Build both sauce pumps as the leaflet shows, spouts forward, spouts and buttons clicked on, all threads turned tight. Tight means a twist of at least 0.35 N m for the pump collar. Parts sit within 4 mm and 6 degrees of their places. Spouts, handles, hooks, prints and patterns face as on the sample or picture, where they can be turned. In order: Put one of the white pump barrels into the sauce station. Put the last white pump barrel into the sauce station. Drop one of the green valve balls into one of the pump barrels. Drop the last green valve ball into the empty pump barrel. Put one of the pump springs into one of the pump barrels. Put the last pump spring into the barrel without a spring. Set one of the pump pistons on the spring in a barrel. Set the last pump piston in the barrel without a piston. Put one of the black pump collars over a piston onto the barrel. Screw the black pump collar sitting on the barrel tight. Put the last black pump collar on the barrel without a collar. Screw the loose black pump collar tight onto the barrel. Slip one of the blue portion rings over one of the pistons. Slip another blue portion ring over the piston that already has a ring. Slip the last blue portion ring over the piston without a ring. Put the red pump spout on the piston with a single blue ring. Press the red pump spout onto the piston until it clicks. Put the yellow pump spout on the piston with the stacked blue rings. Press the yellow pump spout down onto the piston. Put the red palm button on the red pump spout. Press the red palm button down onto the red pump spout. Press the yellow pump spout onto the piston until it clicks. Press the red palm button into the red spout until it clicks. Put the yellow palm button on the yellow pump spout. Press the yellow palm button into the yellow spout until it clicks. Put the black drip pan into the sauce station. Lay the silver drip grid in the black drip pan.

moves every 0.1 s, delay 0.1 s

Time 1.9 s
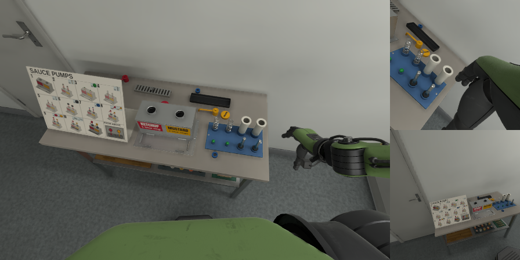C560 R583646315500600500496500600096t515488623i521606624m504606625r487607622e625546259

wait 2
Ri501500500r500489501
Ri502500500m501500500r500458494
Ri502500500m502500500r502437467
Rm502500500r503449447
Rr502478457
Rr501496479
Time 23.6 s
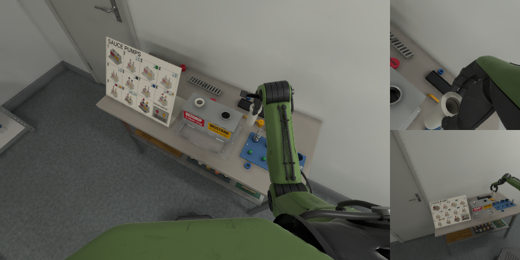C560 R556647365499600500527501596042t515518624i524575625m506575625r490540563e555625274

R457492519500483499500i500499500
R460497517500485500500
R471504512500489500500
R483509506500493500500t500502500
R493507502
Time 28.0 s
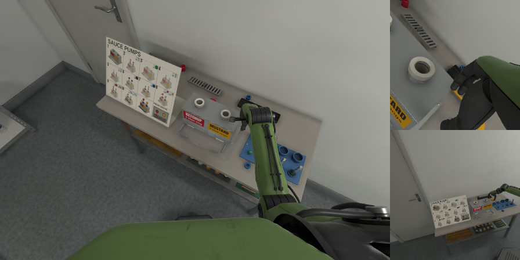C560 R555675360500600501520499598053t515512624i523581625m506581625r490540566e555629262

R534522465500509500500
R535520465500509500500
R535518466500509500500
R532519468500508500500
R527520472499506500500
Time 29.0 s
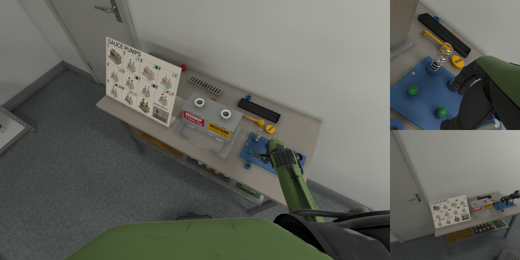C560 R582696332500600500542499591053t515512624i523581625m506581625r490540566e573627238

hold
R500506500t500505500i500496500m500496500
R500513500t500512500i500488500m500488500
R500518500500499500500t500512500i500488500m500488500
R500518500500498500500t500505499i500498499m500498499
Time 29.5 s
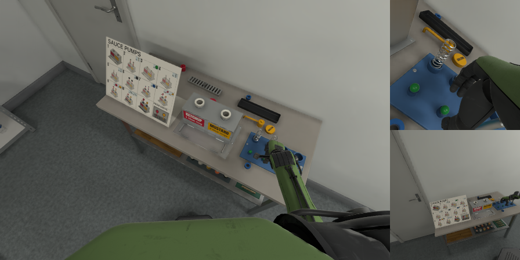C560 R582700332500600500541500591039t515520625i523573626m506574625r490540566e572628239

R500516499t502518495i499492498m500492497r500500498
R500511499t500501500i500499500m500499500r500500501
R500506500t501512498i500492499m500492499r500500499
Rt499494502i501501501m500501502r500500501
Rt500507498i500496499m500496499r500500499
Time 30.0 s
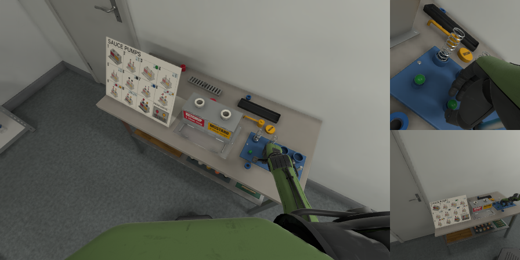C560 R582706332500600500539500592017t516533623i523565624m506565624r490540565e570628241

Rt499493502i500502501m500502501r500500501
Rt500500502i500498501m500497501
Rt500500502i500498501m500497501
Rt500504500i500495500m500495500
Rt500502500i500499500m500499500
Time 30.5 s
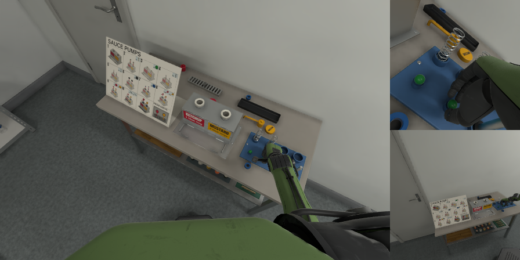C560 R582706332500600500539500592017t515531625i523564626m506563625r490540566e570628241

Rt501509498i500496499m500496499r500500499
Rt502518494i499492497m499492497r500500497
Rt502522491i498489496m499489495
Rt501518493r500500497
Rt500510496i499494498m500493497r500500497
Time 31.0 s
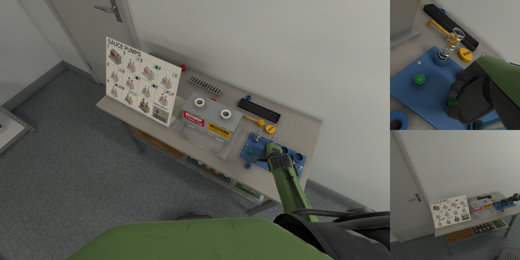C560 R582706332500600500539500592008t516537623i523560625m506561625r490541563e570628241

Rt500510497
Ri500495499r500500497
hold
Rm500494498r500501497
R499500500t500510497i499496499m500495498
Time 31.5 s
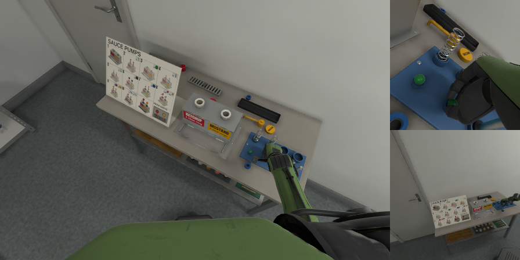C560 R582706332500600500539500592009t516536624i524560625m506560625r490541559e570628241

R499498500t499508497i499497499r500501498
R498490501t499507498m500495498r500501498
R496481504t499506498m500496498
R485473511500497499500i499498499r500501499
R475470519500493498500
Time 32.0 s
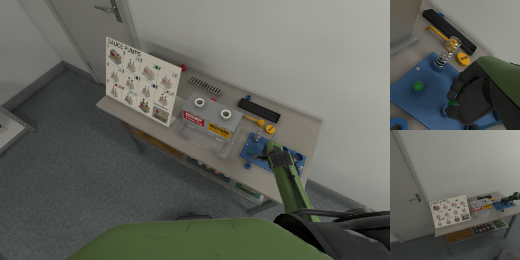C560 R579699334501600500538500593009t515536624i523560625m506561625r490542556e570628241

R468469525500491498500
R465471528501490498500
R464471529501489498500t500509497i500497499m500495498
R465472529501489499500i500496499
R464472529501490500500
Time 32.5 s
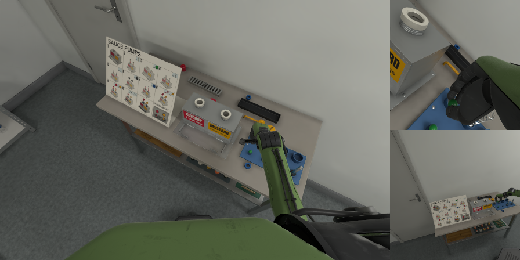C560 R562682349504600502519497598009t515536624i524560625m506561625r490543556e560631250

R462473527501490500500
R459474525500489501500
R457476524500489501500
R457479525499489501500i499497499
R458482528499489502500
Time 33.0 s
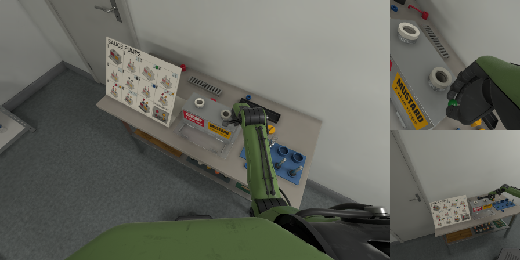C560 R542670362503600503501497600009t515536624i524559625m506561625r490543556e549630262

R459486531499490502500
R459489534499490502500
R459492535499490501500
R460493535499490501500t500510497i499496499m500494498
R461496532499491501500t501511496i499495498m500493497
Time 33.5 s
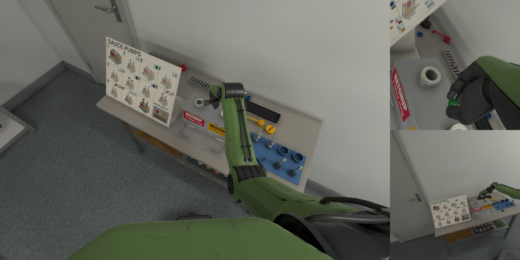C560 R518663381500600500480500598009t515536624i523560625m506561625r490543556e532619285

R464500528500492501500t501513496
R474506519500495500500t501512496
R485510510500497500500
R494507504
R498502501t500508498i500497500m499495498
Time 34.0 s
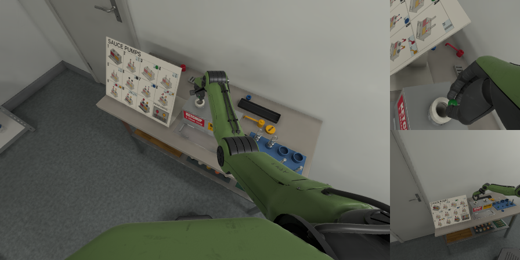C560 R506666390500600499471501596009t515536624i523560624m507561625r490543556e528610296

hold
Ri499497499
R500501499t500506498
R500507499t500505498i499498499m500496498
R500513499
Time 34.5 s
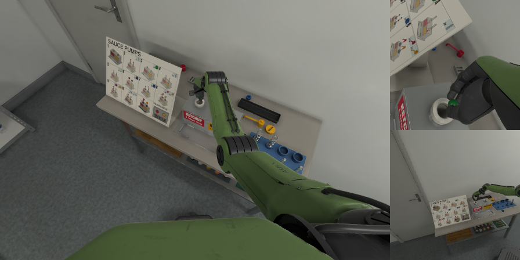C560 R506666391500600500472500596009t515536624i523560625m506561625r490543556e527610297

R500514500m500497499r500500501
R500512500500501500500t500508497i500497499m500496498
R500507500t500510497m500495498
Ri500496499
Rt500510497m500494498r500500499
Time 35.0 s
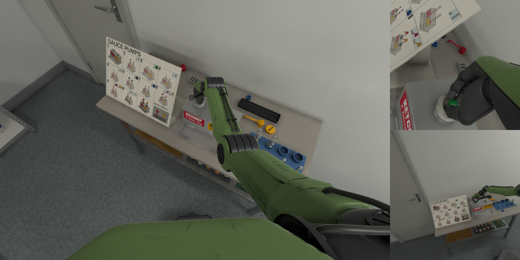C560 R506672390500600500472500596009t515536624i524560625m506561625r490543556e528609297

hold
Rt500507498i499497499m500495498
Rt500502499i500499499m500498499r500500501
Rt500499500i500501500m500501500r500500501
Rt500498500i500502500m500502500
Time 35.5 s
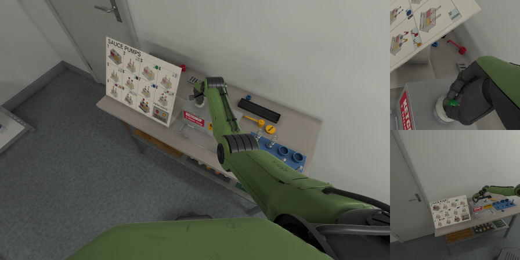C560 R506672390500600500472500596011t515535624i524560625m506561625r490543556e528609297

Rt500497500i500504500m500504500
Rt500496500i500505500m500504500
Rt500494500i500505500m500505500r500498504
Rt500495500m500503500r500499505
Rt500496500r500499505
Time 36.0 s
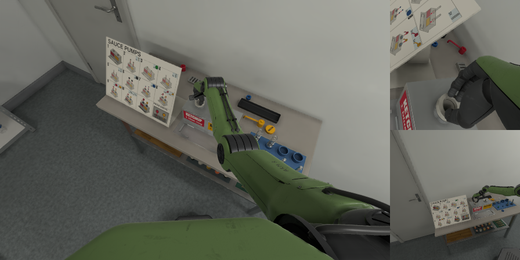C560 R506672390500600500472500596023t515529624i524566625m506567625r490541560e528609297

Ri500501500r500499505
Ri500501501r500499504
Rr500499503
R500498500
R501491499r500500501
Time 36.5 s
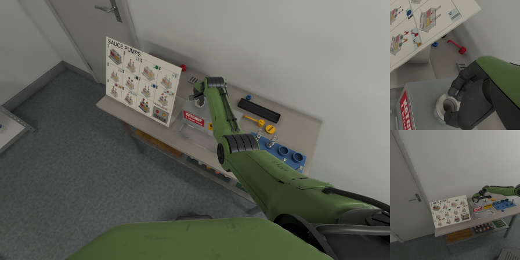C560 R506672390500600500472500596026t515527624i524568626m506567625r490540565e528609297

R504484498
R517485490500503500500
R532491482500507500500
R540498475500509500500
R542501473500510499500
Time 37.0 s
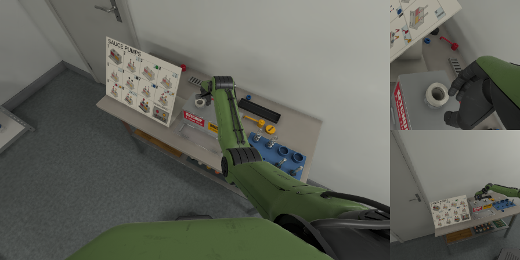C560 R518666383500600500481500598026t515527624i524567626m506567625r490540566e533618288

R543503472500510499500
R542502472500510499500
R542503471500511499500
R541505471501511499500
R539512470501510499500
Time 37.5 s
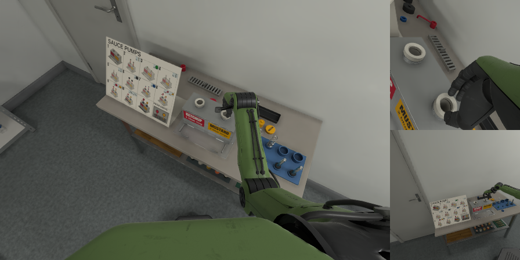C560 R538667369502600501499499600026t515527624i524567626m506567625r490540566e543626274

R536518469500510499500
R533524469500510500500
R530527470500509500500
R528529470499509500500
R527530470499508501500
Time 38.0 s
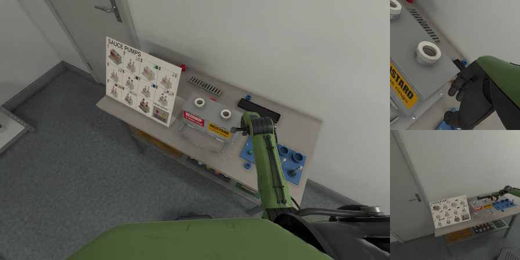C560 R558681351502600501519499598026t515527624i524567626m506567625r490540566e557631253

R525531473500507501500
R521530477500506501500
R513525485
R507519493
R503510498
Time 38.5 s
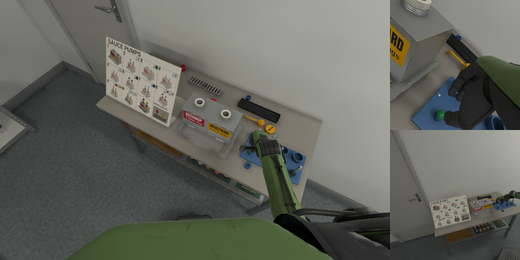C560 R567695341500600501527499596026t515527624i524567626m506567625r490540566e563631245

hold
hold
hold
R499506500
R499513501
R500518500
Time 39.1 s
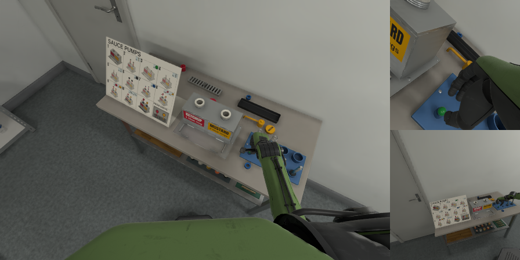C560 R567697340500600500527499596026t515527624i524567626m506567625r490540566e562631245

R500518500500499500500
R500516500
R500511500
R500506500500500500500
hold
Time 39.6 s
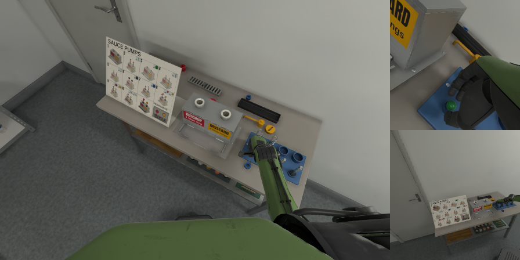C560 R567706340500600500526500597026t515527624i524567626m506567625r490540566e561631248

hold
hold
Rt500503501i500494500m500496501
hold
Rt500504500i500494499m500495500
Rt500505500i500496500m500494500
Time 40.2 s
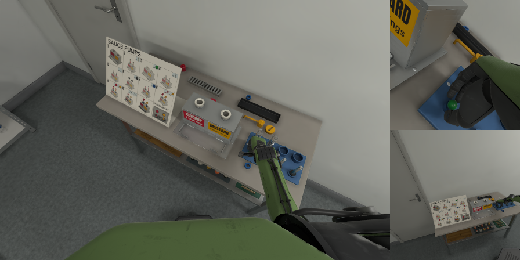C560 R567706340500600500526500597018t515529625i524562626m506563626r490540566e561631248

Rt500504499i500498499m500497499
Rt501514496i499493498m500493497r500500498
Rt503523491i498488496m500489494r500500497
Rt501515495i498492498m500493497
Rt501511496i499494498r500500497
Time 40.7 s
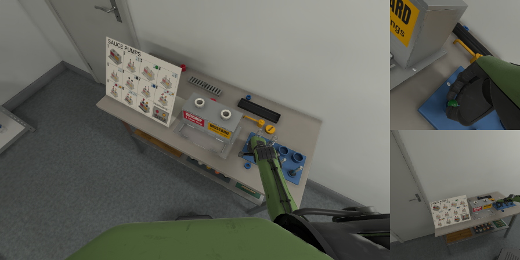C560 R567706340500600500526500597008t516535623i524558625m506560625r490540564e561631248

Rt501510497m499494498r500500497
Rt501509497m500495498
Ri499496498r500500497
Rt500508498i499496499m500496498
Rr500501497
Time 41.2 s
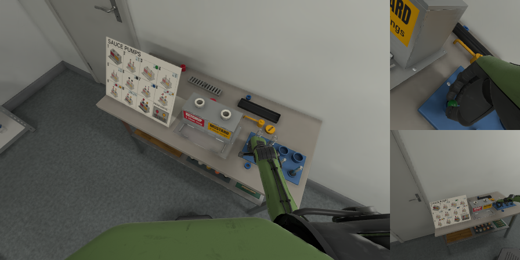C560 R567706340500600500526500597009t515535624i524558625m506560625r490540559e561631248

R499494501
R498484502r500501498
R494474507t501507498r500501499
R487466515500497499500i499497499m500497499r500501499
R481461523500495499500r500501499
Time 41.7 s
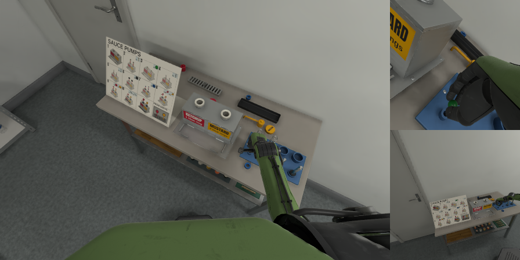C560 R565698343500600500525500597009t515534624i524558625m506560625r490542556e561631247

R478459527500494499500t500506498
R477460528500494499500
R475461529500493499500m500497499
R472464529500492500500
R468468531500492501500
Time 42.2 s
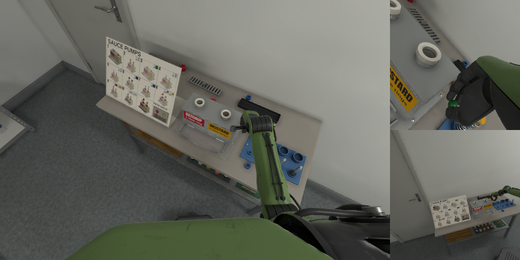C560 R551674359502600501512499599010t515534624i524558625m506560625r490543556e553630261

R467472532500492502500
R468475530499493502500
R474484524499494501500
R483499515500496501500
R491506507500498501500
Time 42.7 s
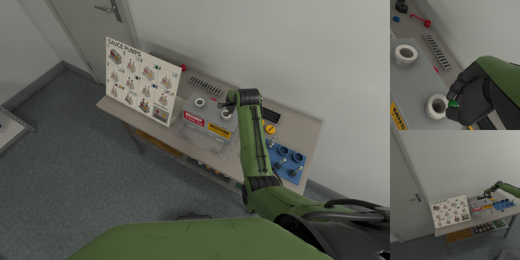C560 R537665373500600500500500600010t515534624i524558625m506560625r490543556e543625276

R496504502
hold
hold
R499507500
R499514500500499500500
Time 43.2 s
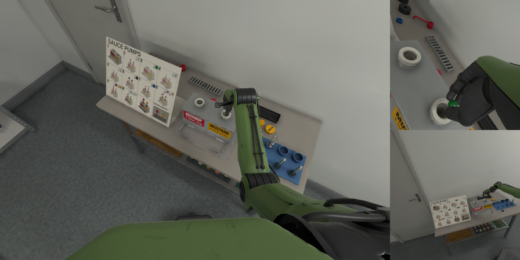C560 R536667374500600500500500600010t515534624i524558625m506560625r490543556e543625277

R499515500
R500512500
hold
R500502499
hold
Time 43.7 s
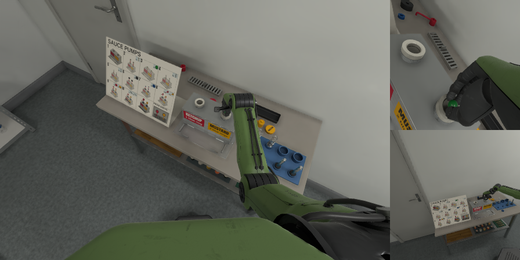C560 R536672374500600500499500600010t515534624i524558625m506560625r490543556e542625276

R500500500
Rt501505499m500498499
Rt500502500i500499500m500499500
Rt500499500i500501500m500501500
Rt500498500i500502500m500502500
Rt500497500i500504500m500504500
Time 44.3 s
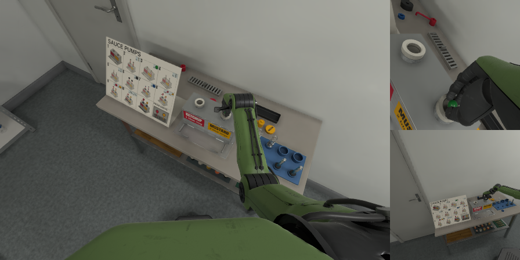C560 R536672374500600500499500600012t515533624i524559625m506561625r490543556e542625276

Rt500496500i500505500m500505500
Rt500490500i500512500m500510500r500498504
Rr500497506
Rr500498508
hold
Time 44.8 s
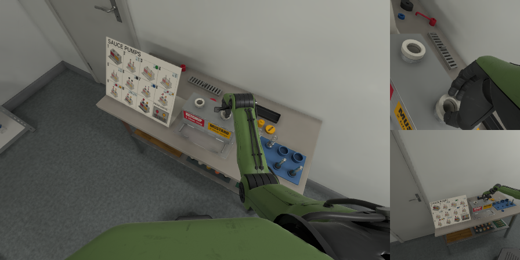C560 R536672374500600500499500600033t515523624i524571625m506571625r490540560e542625276

Rr500500504
hold
R500498500
R501490500
R505483499500501500500r500500501
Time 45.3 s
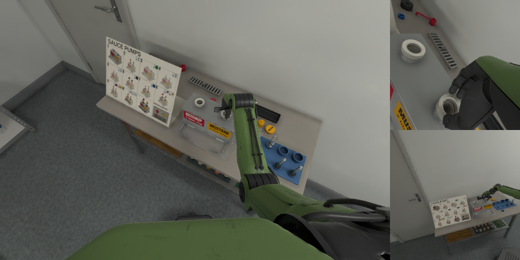C560 R536672374500600500499500600035t515522624i524572625m506572625r490540565e542625277

R520489493501506500500
R535501487501511500500
R545508484500514500500
R549511484499516500500
R550513484500516500500
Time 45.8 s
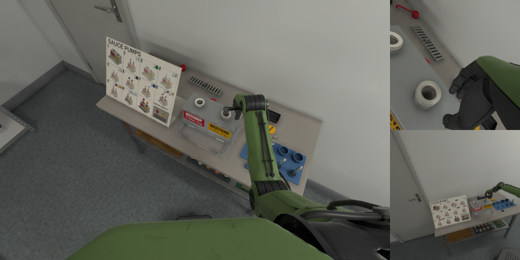C560 R549669369500600500513500599035t515522624i524572625m506572625r490540566e551627272

R549514484500515500500
R546513484500514499500
R541512485500512499500
R527514490500508500500
R513516495
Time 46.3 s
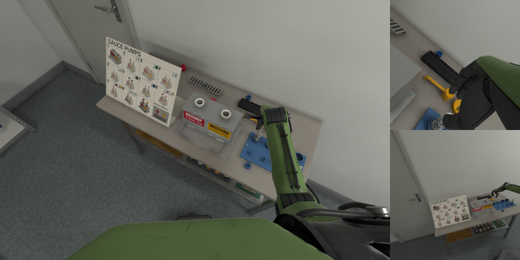C560 R575677360500600500541500591035t515522624i524572625m506572625r490540566e566626263

R505510499
hold
R500500500
hold
R500501500
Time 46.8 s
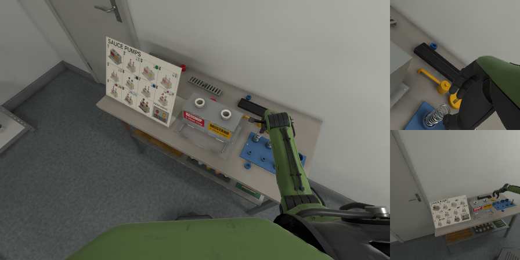C560 R577681359500600500542500591035t515522624i524572625m506572625r490540566e567626263

R500507500
R500513500500499500500
R501517500500498500500
R501518500
R500515499500499500500
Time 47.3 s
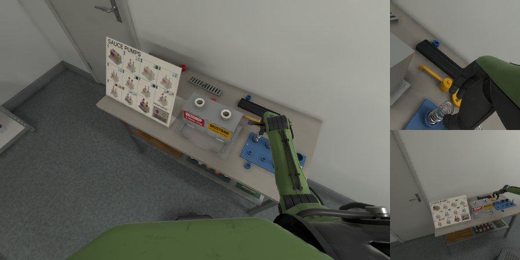C560 R578687359500600500540500591035t515522624i524572625m506572625r490540566e566626264

R500511499500499500500
R500506500
hold
hold
Rt500504500i500496500m500496500
Rt500511500i500488500m500488500
